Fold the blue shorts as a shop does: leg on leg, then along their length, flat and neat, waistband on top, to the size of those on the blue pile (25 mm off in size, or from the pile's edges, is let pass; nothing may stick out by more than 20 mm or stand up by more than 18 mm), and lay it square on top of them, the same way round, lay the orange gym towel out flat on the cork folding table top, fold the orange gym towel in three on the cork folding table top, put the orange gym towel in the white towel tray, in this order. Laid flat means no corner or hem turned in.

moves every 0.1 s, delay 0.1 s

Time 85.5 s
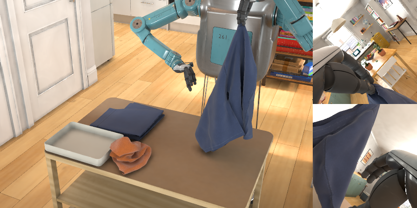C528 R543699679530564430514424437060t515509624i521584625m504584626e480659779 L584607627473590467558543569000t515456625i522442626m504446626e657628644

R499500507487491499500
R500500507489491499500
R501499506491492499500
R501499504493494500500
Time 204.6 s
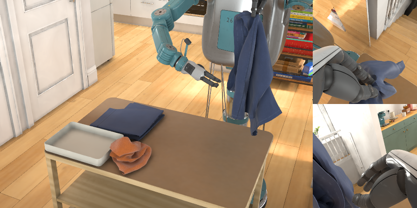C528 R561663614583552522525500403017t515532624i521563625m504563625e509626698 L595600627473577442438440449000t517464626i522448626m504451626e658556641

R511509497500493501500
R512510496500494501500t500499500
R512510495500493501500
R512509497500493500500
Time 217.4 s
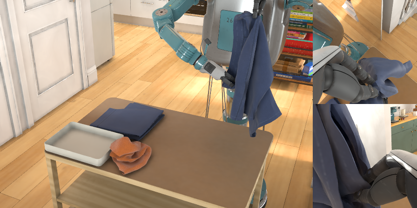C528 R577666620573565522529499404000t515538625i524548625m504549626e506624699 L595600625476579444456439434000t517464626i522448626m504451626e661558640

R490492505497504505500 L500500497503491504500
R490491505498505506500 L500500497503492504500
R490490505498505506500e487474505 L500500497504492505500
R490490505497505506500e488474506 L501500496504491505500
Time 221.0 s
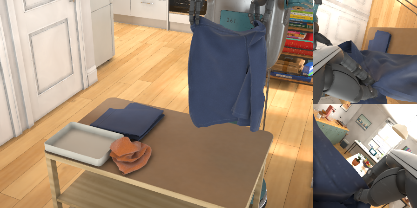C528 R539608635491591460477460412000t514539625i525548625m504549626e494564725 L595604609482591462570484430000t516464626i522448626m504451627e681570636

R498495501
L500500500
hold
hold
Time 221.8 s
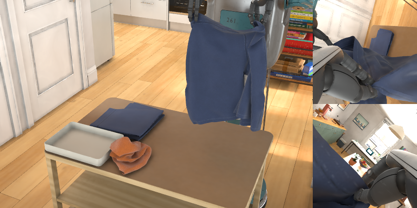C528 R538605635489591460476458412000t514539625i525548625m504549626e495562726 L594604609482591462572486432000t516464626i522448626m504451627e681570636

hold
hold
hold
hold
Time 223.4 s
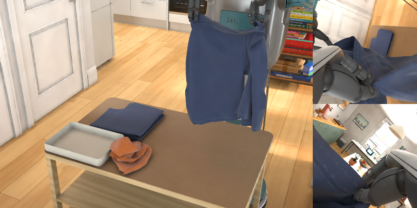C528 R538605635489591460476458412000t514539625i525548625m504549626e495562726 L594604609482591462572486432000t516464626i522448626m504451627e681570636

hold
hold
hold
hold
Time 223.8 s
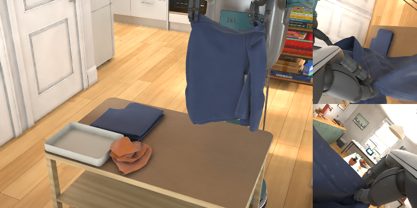C528 R538605635489591460476458412000t514539625i525548625m504549626e495562726 L594604609482591462572486432000t516464626i522448626m504451627e681570636

hold
hold
hold
Lt501482494i498511496
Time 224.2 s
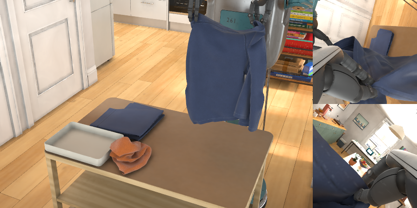C528 R538605635489591460476458412000t514539625i525548625m504549626e495562726 L594604609482591462572486432000t516464626i522448626m504451627e681570636

Lt500484495i498510496m501506497
Lt500486496i498509497m501505497
Lt500486496i499507497
Lt500487497m500505498
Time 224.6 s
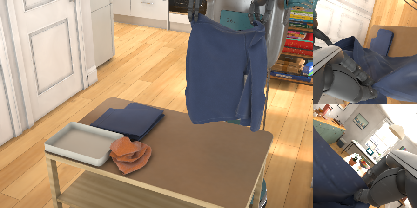C528 R538605635489591460476458412000t514539625i525548625m504549626e495562726 L594604609482591462572486432000t515465626i521450626m504450627e681570636

Li499506498
Lt500487497
hold
hold
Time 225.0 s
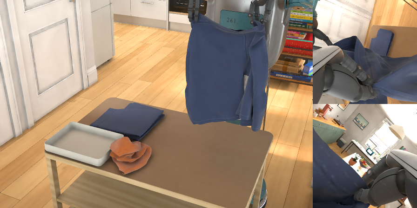C528 R538605635489591460476458412000t514539625i525548625m504549626e495562726 L594604609482591462572486432001t515465626i521449626m504450627e681570636

Lt500488497
hold
hold
hold
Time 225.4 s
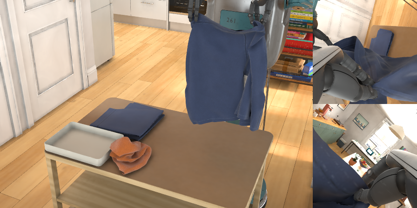C528 R538605635489591460476458412000t514539625i525548625m504549626e495562726 L594604609482591462572486432001t515465627i521449626m504451627e681570636

Li500506498
hold
Li499506498
R499499501
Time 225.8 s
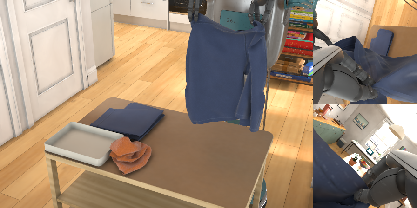C528 R538605635489591460476458412000t514539625i525548625m504549626e495562726 L594604609482591462572486432001t515465627i522449626m504451627e681570636

R497499501
R496500502
R495500503
R493500504 Lm501504498
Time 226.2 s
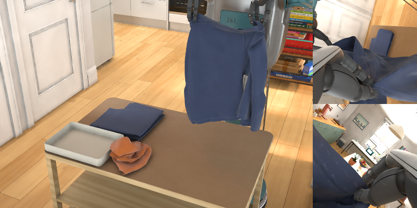C528 R536605636489591460476458412000t514539625i525548625m504549626e494563727 L594604609482591462572486432001t515465627i521449626m504451627e681570636

R492499504
R491499504
R492500504
R491500504
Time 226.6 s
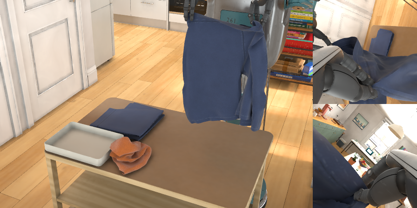C528 R533605637489591460476458412000t514539625i525548625m504549626e492564730 L594604609482591462572486432001t515465626i521449626m504450627e681570636

R491500504
R492500504
R492500505
R491499505 L501500500t500489497
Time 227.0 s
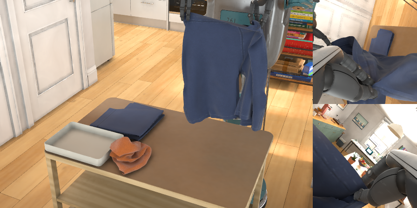C528 R530606639489591460476458412000t514539625i525548625m504549626e490566733 L594604609482591462572486432001t515465626i521448626m504449627e681570636

R491499504
R492499503 Lm500506497
R493500503
R494500503e499499506
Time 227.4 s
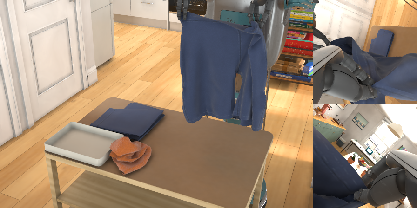C528 R527605640489591460476458412000t514539625i525548625m504549626e488567736 L594604609482591462571486431001t515464626i521448626m504449628e681570636

R495499502
hold
R498500501
hold
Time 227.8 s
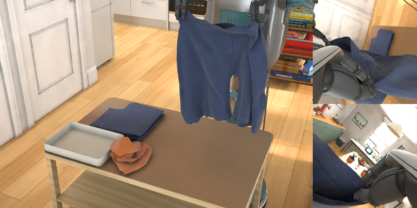C528 R525605641489591460476458412000t514539625i525548625m504549626e488567738 L594604609482591462572486432000t515464626i521448626m504450627e681570636

hold
hold
hold
hold
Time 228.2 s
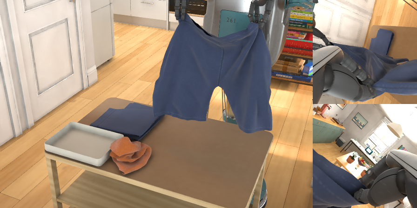C528 R525605641489591460476458412000t514539625i525548625m504549626e488567738 L595604609482591462572486432000t515464626i521448626m504450627e682570636

hold
R500499501
hold
hold
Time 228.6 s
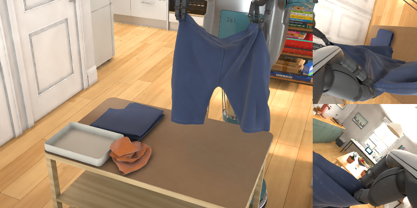C528 R525605641489591460476458412000t514539625i525548625m504549626e488567738 L594604609482591462572486432000t515464626i521448626m504450627e682570636

hold
hold
hold
hold
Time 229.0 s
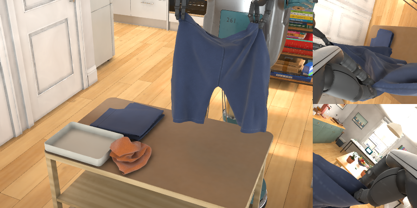C528 R525605641489591460476458412000t514539625i525548625m504549626e488567738 L594604609482591462572486432000t515464626i521448626m504450627e682570636

hold
hold
hold
hold
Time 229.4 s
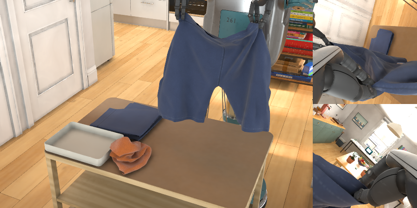C528 R525605641489591460476458412000t514539625i525548625m504549626e488567738 L594604609482591462572486432000t515464626i521448626m504450627e682570636

hold
hold
hold
hold
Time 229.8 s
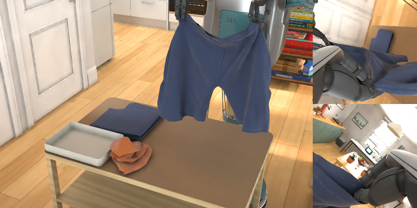C528 R525605641489591460476458412000t514539625i525548625m504549626e488567738 L594604609482591462572486432000t515464626i521448626m504450627e682570636

hold
hold
hold
hold
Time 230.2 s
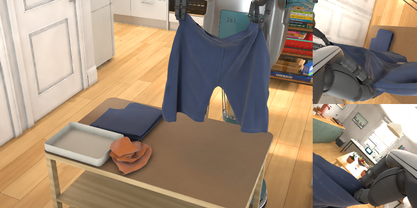C528 R525605641489591460476458412000t514539625i525548625m504549626e488567738 L594604609482591462572486432000t515464626i521448626m504450627e682570636

hold
hold
hold
hold
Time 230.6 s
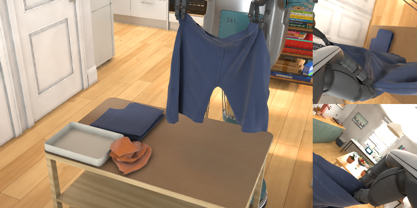C528 R525605641489591460476458412000t514539625i525548625m504549626e488567738 L594604609482591462572486432000t515464626i521448626m504450627e682570636

hold
hold
hold
hold
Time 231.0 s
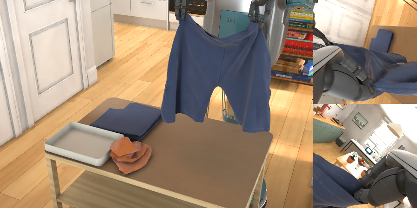C528 R525605641489591460476458412000t514539625i525548625m504549626e488567738 L594604609482591462572486432000t515464626i521448626m504450627e682570636

hold
hold
hold
hold
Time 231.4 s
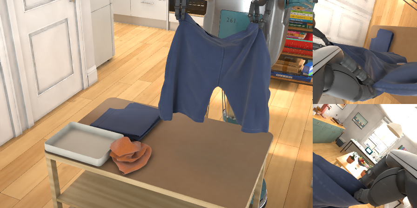C528 R525605641489591460476458412000t514539625i525548625m504549626e488567738 L594604609482591462572486432000t515464626i521448626m504450627e682570636

hold
hold
hold
hold
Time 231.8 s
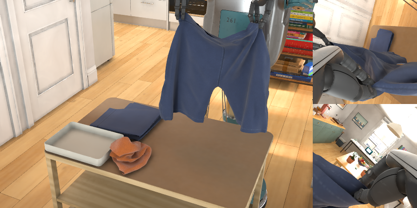C528 R525605641489591460476458412000t514539625i525548625m504549626e488567738 L594604609482591462572486432000t515464626i521448626m504450627e682570636

hold
hold
hold
hold
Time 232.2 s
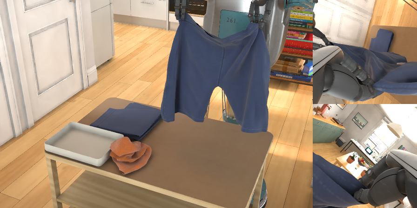C528 R525605641489591460476458412000t514539625i525548625m504549626e488567738 L594604609482591462572486432000t515464626i521448626m504450627e682570636

hold
hold
hold
hold
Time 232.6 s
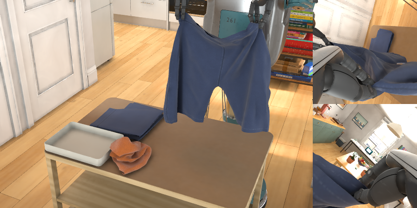C528 R525605641489591460476458412000t514539625i525548625m504549626e488567738 L594604609482591462572486432000t515464626i521448626m504450627e682570636

hold
hold
hold
hold
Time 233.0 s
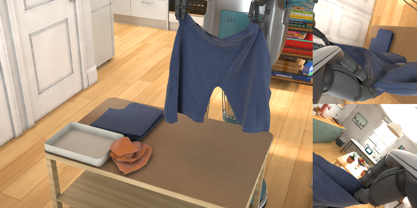C528 R525605641489591460476458412000t514539625i525548625m504549626e488567738 L594604609482591462572486432000t515464626i521448626m504450627e682570636

hold
hold
hold
hold
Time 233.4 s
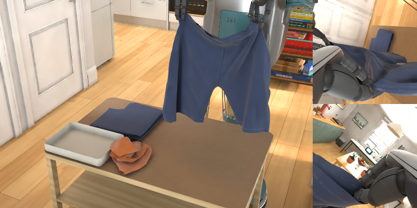C528 R525605641489591460476458412000t514539625i525548625m504549626e488567738 L594604609482591462572486432000t515464626i521448626m504450627e682570636

hold
hold
hold
hold
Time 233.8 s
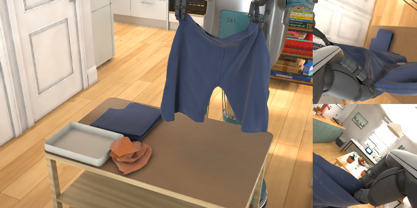C528 R525605641489591460476458412000t514539625i525548625m504549626e488567738 L594604609482591462572486432000t515464626i521448626m504450627e682570636

hold
hold
hold
hold
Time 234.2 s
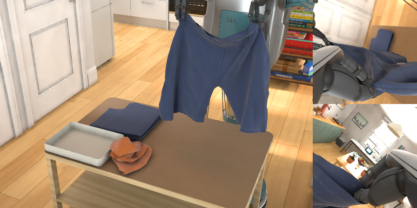C528 R525605641489591460476458412000t514539625i525548625m504549626e488567738 L594604609482591462572486432000t515464626i521448626m504450627e682570636

hold
hold
hold
hold
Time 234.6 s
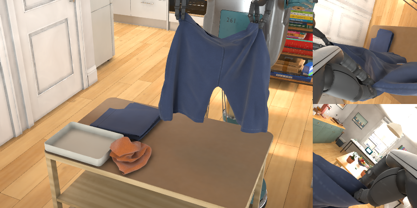C528 R525605641489591460476458412000t514539625i525548625m504549626e488567738 L594604609482591462572486432000t515464626i521448626m504450627e682570636

hold
hold
Lt500488496i499507497
Lt501484495i499510496m501507496
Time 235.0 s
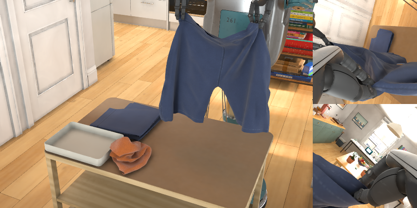C528 R525605641489591460476458412000t514539625i525548625m504549626e488567738 L594604609482591462572486432000t515464626i521448626m504450627e682570636

Lt501480493i499513495m501508496
hold
hold
hold
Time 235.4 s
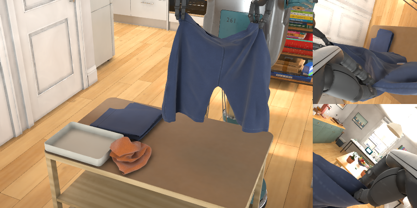C528 R525605641489591460476458412000t514539625i525548625m504549626e488567738 L594604609482591462572486432000t516463626i523449626m505450627e682570636

hold
hold
hold
hold
hold
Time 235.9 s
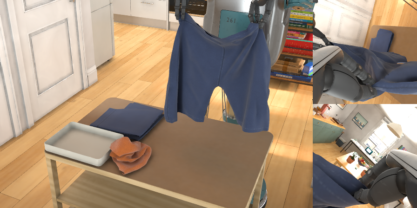C528 R525605641489591460476458412000t514539625i525548625m504549626e488567738 L594604609482591462572486432000t516463626i523449626m505450627e682570636

R499500499500501500500 L500500500500499500500
R498500499500503500500 L500500499501498501500
R496500499500505500500 L500500497501497501500
R495500498499506500500 L500500496501497501500
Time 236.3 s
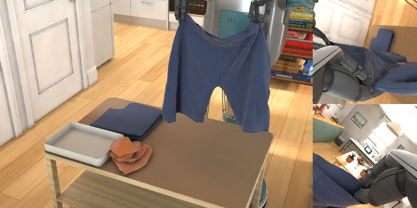C528 R525605641488591460475458413000t514539625i525548625m504549626e488567737 L594604609482591463573486433000t516463626i523449626m505450627e682570636

R494500497500508500500 L499500495501496501500
R492500497500509500500 L499500495502495502500
R492500497500510500500 L499501495502494502500
R492501497500510501500 L500501494502494501500
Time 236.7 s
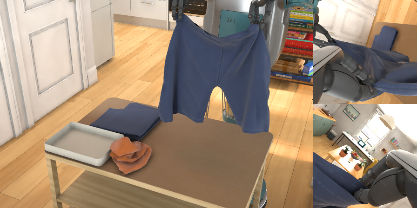C528 R521606640483591462463458417000t514539625i525548625m504549626e490566734 L594604607483592464577490437000t516463626i523449626m505450627e682571635

R491501496500510501500 L500501494502495501500
R491501496500510500500 L499500495502495502500
R492501497500510500500 L499500495502495502500
R492500497500509500500e508494491 L499501495502495502500
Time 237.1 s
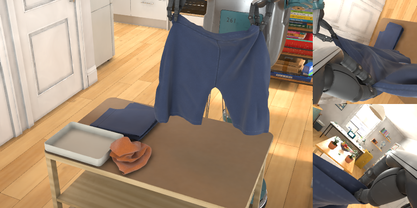C528 R518606639478591464453458422000t514539625i525548625m504549626e492565730 L594605605483592465582493443000t516463626i523449626m505450627e682571635

R493500497500508500500 L500501495502495501500
R494500498500507500500 L500500496501496501500e501497502
R495500499500506500500 L499499497501497501500
R497500499500504500500
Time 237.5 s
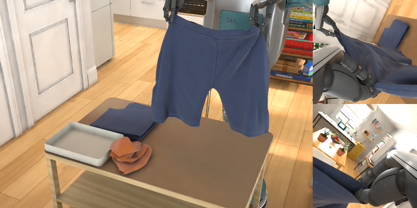C528 R515606637474591467443458429000t514539625i525548625m504549626e494563727 L594605603484593466586496449000t516463626i523449626m505450627e682571635

R498500499 L500499499500499500500
hold
hold
hold
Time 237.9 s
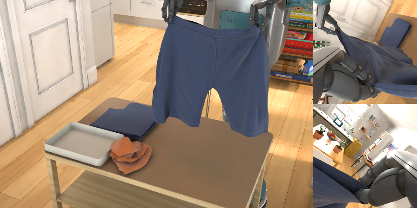C528 R514607637473591468441458431000t514539625i525548625m504549626e495563726 L593605602484593467586497450000t516463626i523449626m505450627e682571635

hold
hold
hold
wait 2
B496500500
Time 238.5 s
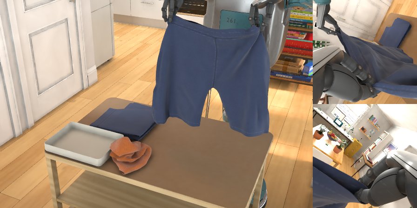C528 R514607637473591468442458430000t514539625i525548625m504549626e495563726 L593605602484593467586497450000t516463626i523449626m505450627e682571635

B488499500
B478498500
B469498500
B461498500
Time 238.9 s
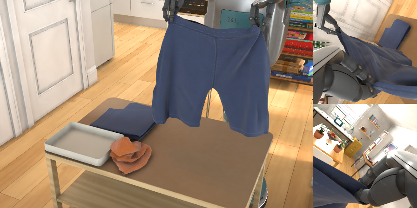C528 R516607643473591468441458430000t514539625i525548625m504549626e498563734 L596605608484593467586497450000t516463626i523449626m505450627e685571643

B453498500
L501500501 B446497500
B441497501
B437496501
